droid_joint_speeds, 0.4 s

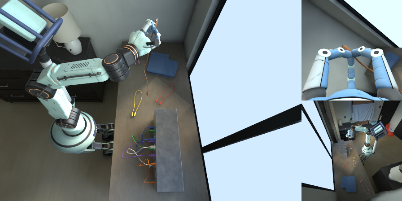R joints 15 -6 70 82 62 107, 511 105 800, 69 72 -3, 2 -5 -100, 2, tips 0 -8 131, 8 2 134, -10 3 134. Torso joints 217. Base. Camera 369 -411 1208, 13 43 -89, 98 -20 5

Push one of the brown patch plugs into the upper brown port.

[0.60, 0.19, -0.11, 0.30, 0.11, 0.03, 1.00, 0.000, 0.000, 0.000, 0.000, 0.000, 0.000, 0.000, 0.000, 0.000, 0.000, 0.000, 0.000, 0.000]
